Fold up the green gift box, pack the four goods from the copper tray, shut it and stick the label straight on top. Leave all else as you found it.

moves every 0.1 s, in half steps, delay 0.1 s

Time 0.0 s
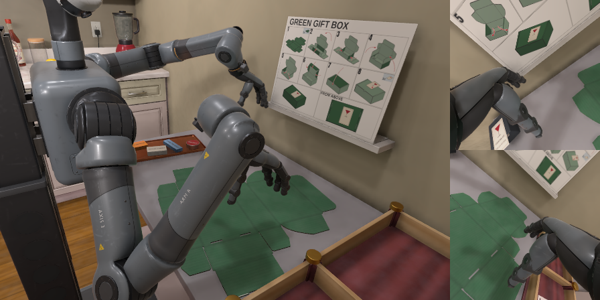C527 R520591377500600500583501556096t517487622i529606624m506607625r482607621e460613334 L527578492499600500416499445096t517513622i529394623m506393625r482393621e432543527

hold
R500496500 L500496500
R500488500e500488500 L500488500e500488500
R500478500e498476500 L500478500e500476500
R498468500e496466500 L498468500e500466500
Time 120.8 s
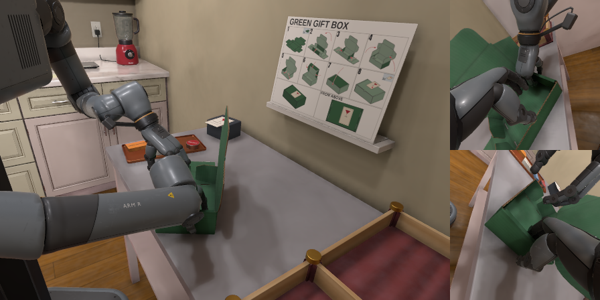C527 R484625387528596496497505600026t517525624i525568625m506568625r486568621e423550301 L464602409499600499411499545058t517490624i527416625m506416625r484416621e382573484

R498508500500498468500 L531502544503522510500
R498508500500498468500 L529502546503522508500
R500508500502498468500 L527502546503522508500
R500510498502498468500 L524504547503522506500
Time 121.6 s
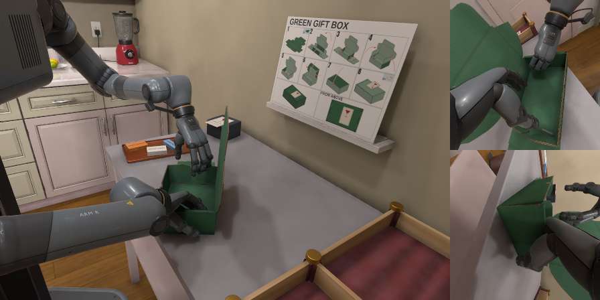C527 R486627386569573499497504600025t517526624i525567625m506567625r486567621e410556296 L476604430488599505433488573075t517499624i528408625m506407625r483407621e395561498

Rt500504500i499493500m500494500r501494499 L511506554494522497500
Rt500504500i499494500m500495500r501494500 L509506554493522495500
Rt500504500i499493500m500494500r501494500 L507506557491522493500
Rt500504500i499493499m500494500r500495500 L505504557489522493500
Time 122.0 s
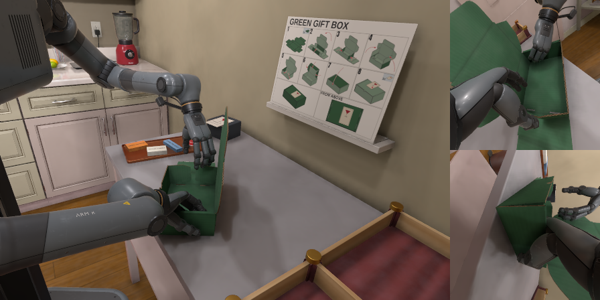C527 R486627386569572499497504600011t517532624i525559625m506560625r486559621e409556296 L479605441492600503446493584075t517499624i528408625m506407625r483407621e394556504

Rt500499500i500498499m500494500r500494500 L503504559485522492500
Rt500502499i500497499m500499499r500495500 L501508559483522492500
Rt501513496i499492497m500498498r500498499 L501510559481522490500
R500500500502498500500t503525491i499486495m500496497r500496498 L499512558481522490500
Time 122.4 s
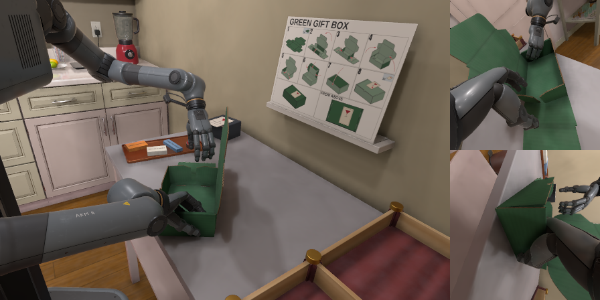C527 R486627386569572499497504600008t517531624i524555625m506555625r487553622e409556296 L480606454498600493461506592076t517499624i528408625m506407625r483407621e390552508

R500500498508498499500t504531487i499483493m500493496r500495498 L495516560479522491500
R500500498510500499500r500496498 L493520560475522491500
R500500496510500501500r500495498 L491522557475522491500
R500500498512500499500 L489524557475522493500
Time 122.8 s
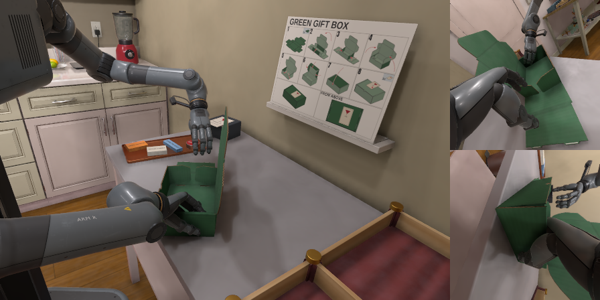C527 R486627386569572502497500600004t516534623i524554625m506554624r487554622e411554295 L479609467503597476477524594076t517499624i528408625m506407625r483407621e389552508

R500500496512500499500 L490526561473522493500
R500500496508500501500 L492520545478518495500
L498510520490508499500
hold
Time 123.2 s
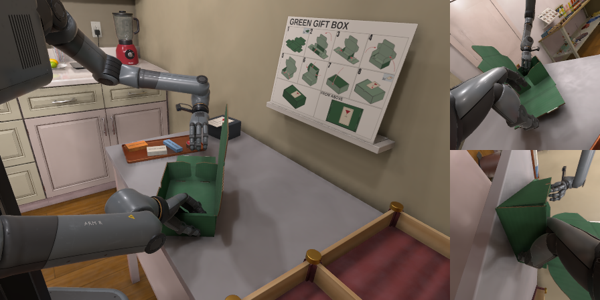C527 R486627386569572508497492600004t516534623i524554625m506554624r487554622e418547293 L477614479503590456494544590076t517499624i528408625m506407625r483407621e397554504

hold
hold
hold
hold
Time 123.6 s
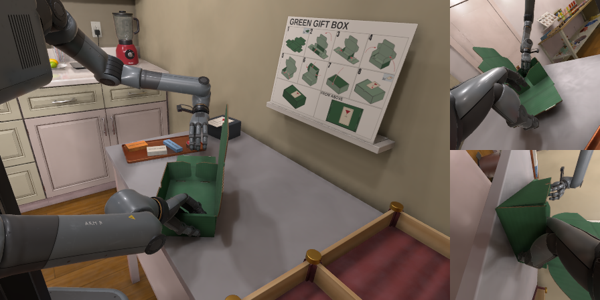C527 R486627385569572508497492600004t516534623i524554625m506554624r487554622e418547293 L477614478503590456494544590076t517499624i528408625m506407625r483407621e397554504

R498498502
R496498501
R498498502502500498500
hold
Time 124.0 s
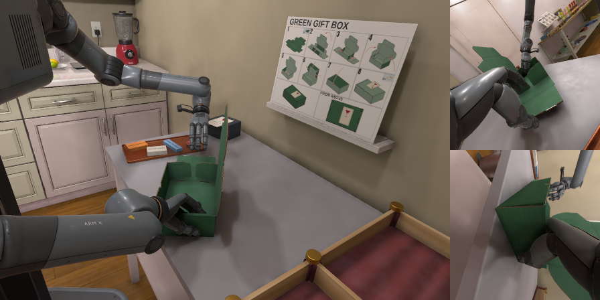C527 R486627386569572508497492600004t516534623i524554625m506554624r487554622e417548293 L477614478503590456494544590076t517499624i528408625m506407625r483407621e397554504

hold
L498504498
L495526489498502500500
L492546481496502500500
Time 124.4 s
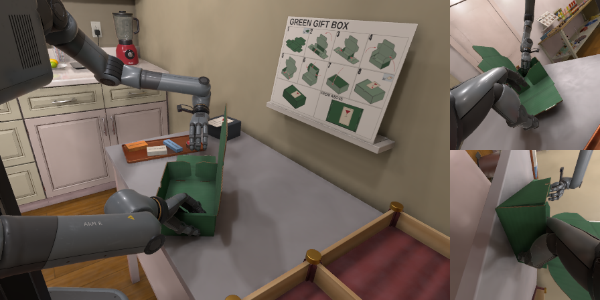C527 R486627386569572508497492600004t516534623i524554625m506554624r487554622e417547293 L477615478503590456494544590076t517499624i528408625m506407625r483407621e397554504

L494538471496502500500
R498500502500500500500t505529488i499483492m500494497r500494497 L496520463498504500500
R497500508494500499500 L498510466504504499500
R497500508488500499500 L499504472510504499500
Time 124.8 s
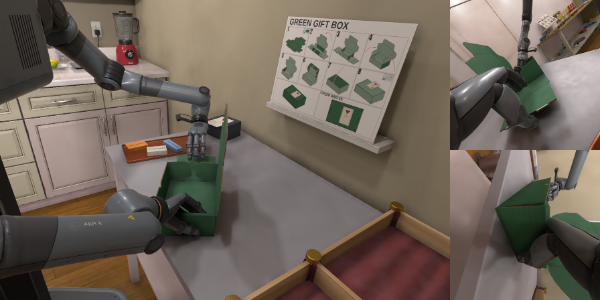C527 R486627386569572508497492600004t516534623i524554625m506554624r487554622e417548293 L476622472502589454496546589076t517499624i528408625m506407625r483407621e398558501

R498500504486500500500 L498500468516502500500
R500500504486500500500 L499500458520502500500
R500500504490500499500 L500498454522500501500t500495501
L502498450522500501500t500493501
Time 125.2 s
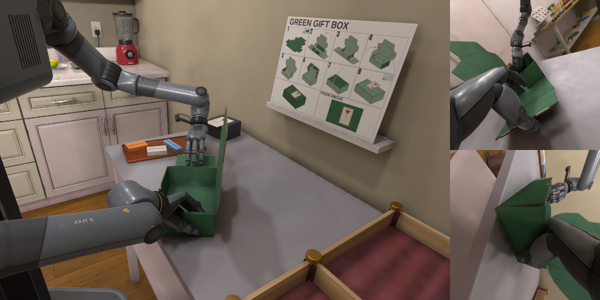C527 R486627386569573499497504600004t516533624i524553625m506554624r487553621e408558297 L476623465501594467498533594080t517504623i528408625m506407625r483407621e395558502

L502498454522500501500t500493501
L501496460520500500500t500494501
L500492466516500500500e501492508
L500488468514500500500
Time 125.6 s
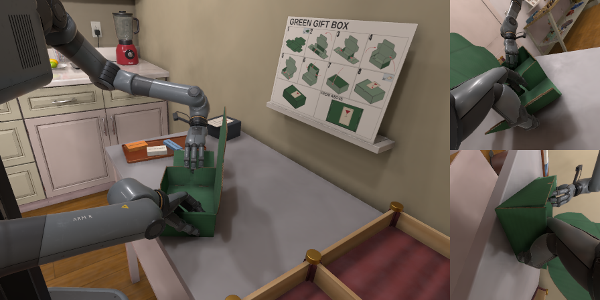C527 R486627386569572499497504600004t516533624i524553625m506554624r487553621e407558297 L476622456501598482498518598075t517498624i528408625m506407625r483407621e395557503

L500482468518500500500
Rt506529488i499484493m500496498r500496498 L500478466522500501500t500499500
L500478466524500501500
L500480464522500501500t500497500
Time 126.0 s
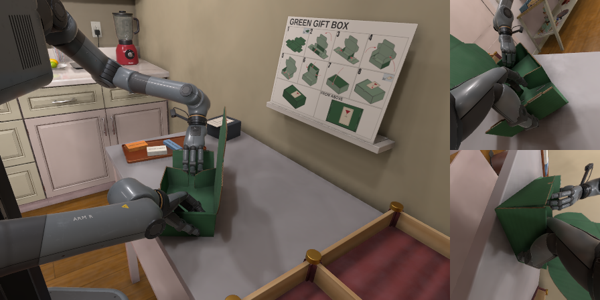C527 R486627386569572499497504600004t517533624i524553625m506554624r487553621e407558297 L476618450500600497498503600076t517500624i528408625m506407625r483407621e397555504

L501480462520500500500i500499500
L501480460516500500500
L501478458498500500500t500494501
L499474460480500500500t500493501
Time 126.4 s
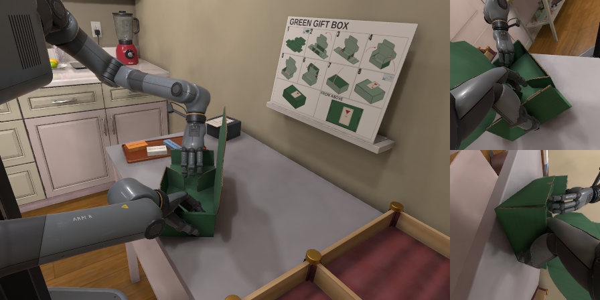C527 R486627386569572499497505600004t517533624i524553625m506554624r487553621e407558297 L476613443500599510498490599079t517503623i528407625m506407625r483407621e401555502

L499476462472500499500t500492501
L499480472470500500500t500495501i500503500m500503500r500503500
L501470508472500501500t501498500i499509500m500508500r501508500
L502460547478502499500t501496500i500502500m500501500r501506500
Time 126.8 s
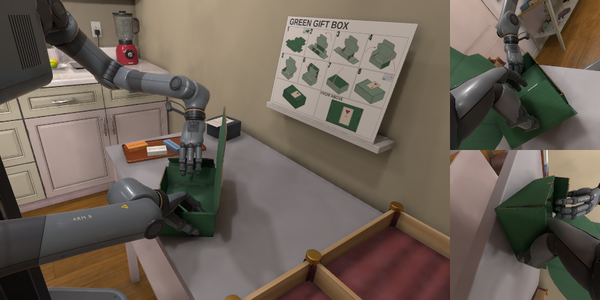C527 R486627386569572499497504600004t517533624i524553625m506554624r487553621e407558297 L476607436501600491498509600075t516500623i528408625m506409625r483408621e398556502

L504454569484502500500t501492501i500501501m500499500
L504454579484500500500t500492501
L502460583484500500500t500491500i500504500m500503500r500503500
L501468587486502500500t500492500i500505500
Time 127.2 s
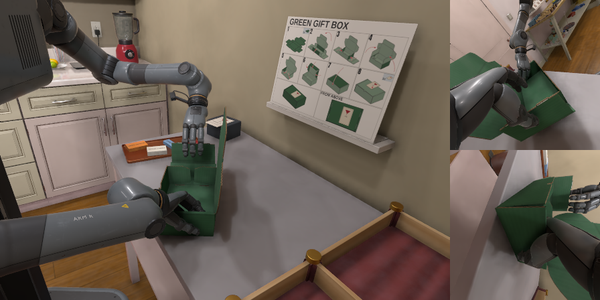C527 R485627387569572499497504600004t517534624i524554625m506554624r487553621e408558297 L477598451501597478498522597067t517494624i527411626m506410625r484413621e393552508

L501484591488502502500t500493500
L501498593486502502500t500492500i500506500m500505500r500502500
L500508595486500500500t500501500i500500499m500502500
L499510589488500501500t500499500i500500499m500502500
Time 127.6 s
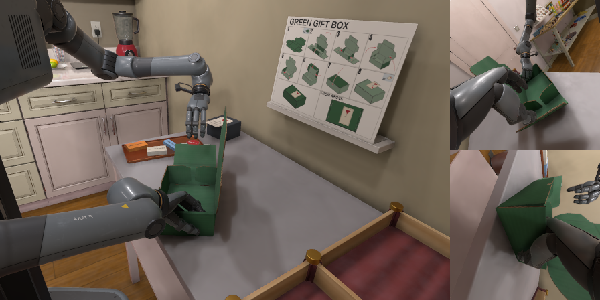C527 R485627387569572499497504600004t517534624i524554625m506554624r487553621e408558297 L477595471501594467499533594052t517485624i527418625m506415625r484417621e393550510

L499506554492500501500t500504500i500500499m500502500
L500502516i500501500
R500500498
hold
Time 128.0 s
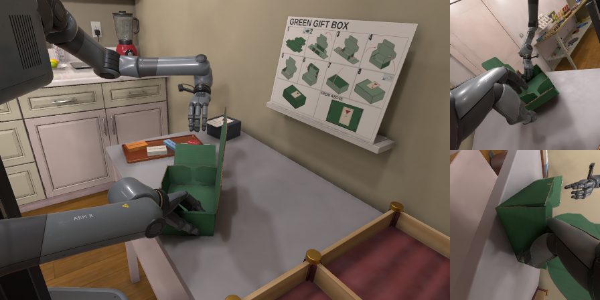C527 R485627387569572499497504600004t517534624i524554625m506554624r487553621e408558297 L477596480501592462499538592054t517488624i527417624m506417625r484417621e394549509

L500500500
hold
L503514504500502498500
L513538512500502496500
